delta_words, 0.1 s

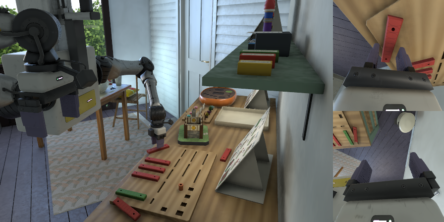R -229 189 488, 0 100 0, -27 0 -96, 94. L -61 635 1260, 0 100 0, 54 0 -84, 44. Base. Camera 690, -1 34 94, 100 2 0

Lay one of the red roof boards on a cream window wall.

L right 1 down 4 near 1 B500500500
